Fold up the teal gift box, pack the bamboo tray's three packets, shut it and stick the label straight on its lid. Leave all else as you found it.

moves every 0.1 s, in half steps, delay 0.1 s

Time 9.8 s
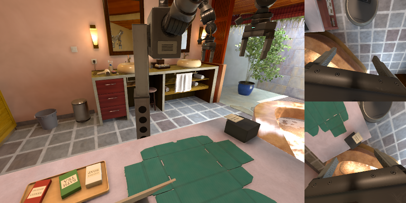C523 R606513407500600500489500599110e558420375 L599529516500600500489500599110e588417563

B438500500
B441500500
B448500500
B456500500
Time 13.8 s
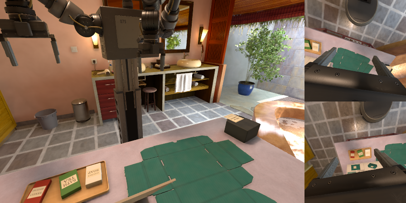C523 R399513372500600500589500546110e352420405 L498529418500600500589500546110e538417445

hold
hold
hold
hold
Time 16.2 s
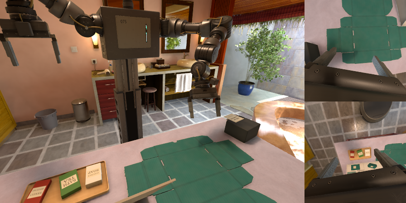C523 R400513371500600500589500546110e352420404 L563578386509587451401502485110e594484458

L537524519498476502500
L515510508
L504502501500496500500
hold
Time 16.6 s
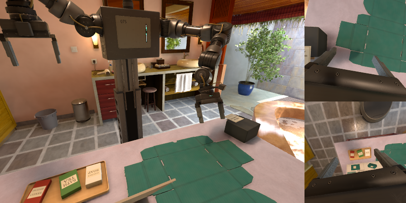C523 R400513371500600500589500546110e353420404 L570582389515587452405500470110e596486460

hold
hold
hold
R498502498500498498500
R493506497497494496500
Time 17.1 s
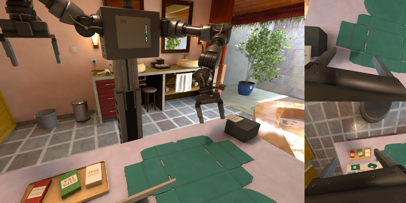C523 R400513371500600500589500546110e353420404 L570583389515587452405500469110e596486460

R489512494497490494500e481510509
R485516492495486493500e475514512
R482522490492482489500e466522517
R482528488490476487500e456534518
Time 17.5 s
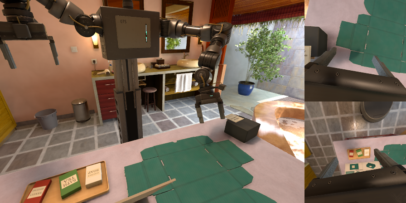C523 R398515370504600498585498553110e347423406 L570583389515587452405500469110e596486460

R480536489488472486500e453542521
R482542486486468484500e451550521
R486550488484464484500e449558522
R492558487482460484500e448568520
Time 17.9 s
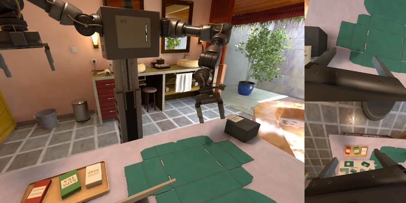C523 R394522368515598492573494568110e338432411 L570583389515587452405500470110e596486460

R501564490478458485500e452578517
R511572490473454484500
R523576493469450484500e459598512
R538580495468446487500e470600502
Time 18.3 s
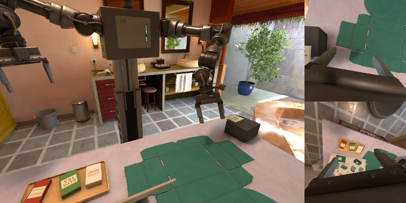C523 R395535366530594483549500587110e329449414 L570583389515587452405500470110e596486460

R552580496466444491500e483602492
R567582500463442493500e494604485
R581578502461442496500e503606479
R594572507457438498500e514606472
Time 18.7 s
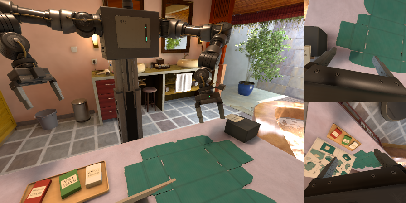C523 R404549365542588477519516597110e327464412 L570583389515587452405500470110e596486460

R599568512458438502500e529598461
R605558515454438505500e538588458
R616556520451434507500e551584448
R623552527449430511500e564578440
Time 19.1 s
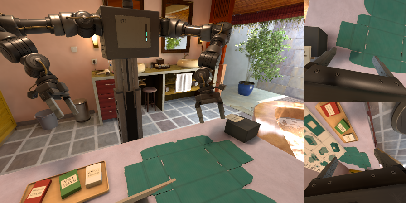C523 R421562366552581472482542589110e331483406 L570583389515587452405500469110e596486460

R609540525452436515500e566558442
R599532526452438517500e569546444
R591526529452438519500e571534443
R579522527453442521500e571526447
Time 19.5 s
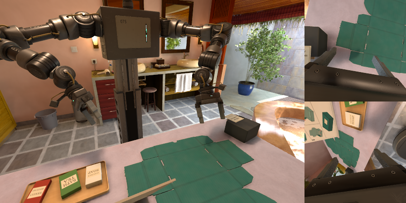C523 R444570371557576471444563554110e343496395 L570583389515587452405500469110e596486460

R570516524455446521500e569516449
R560514522457450522500e566510454
R549510517461454522500e563500459
R538508513463458522500e559494463
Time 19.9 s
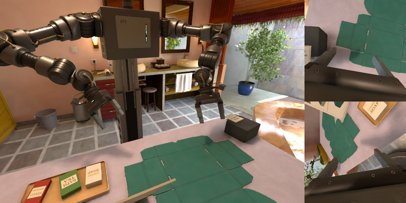C523 R459574376557576469421561504110e360499383 L570583389515587452405500469110e596486460

R530506510466462519500e552490468
R523506507470468516500e545492473
R517504504476474514500e537490478
R512502502482480513500e528492484
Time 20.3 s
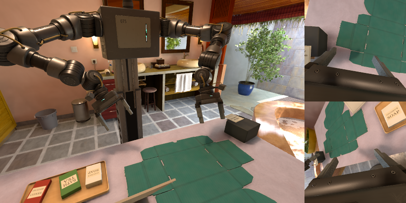C523 R465576377556576466417549472110e369498377 L570583389515587452405500470110e596486460

R508500503487486508500e521496491
R504500501493492505500
hold
hold
